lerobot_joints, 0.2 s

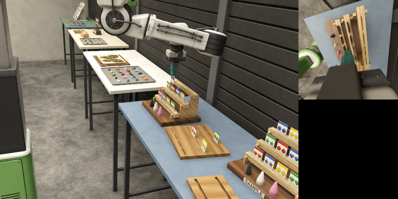R joints 22 78 -98 124 75 -85 15, 708 257 228, 0 8 -100, 100 -5 -1, 1. Torso joints 589. Base. Camera 50 -1043 671, 35 86 -38, 93 -36 5
{"j1.pos": 22.5, "j2.pos": 78.5, "j3.pos": -98.1, "j4.pos": 123.8, "j5.pos": 75.1, "j6.pos": -85.1, "j7.pos": 15.3, "grip.pos": 1, "t1.pos": 589.4, "forward.pos": 0.0, "left.pos": 0.0, "turn_left.pos": 0.0}

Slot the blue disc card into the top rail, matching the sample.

{"j1.pos": 16.2, "j2.pos": 79.3, "j3.pos": -95.0, "j4.pos": 113.9, "j5.pos": 77.5, "j6.pos": -84.1, "j7.pos": 10.2, "grip.pos": 0, "t1.pos": 590.3, "forward.pos": 0.1, "left.pos": 0.0, "turn_left.pos": 0.0}
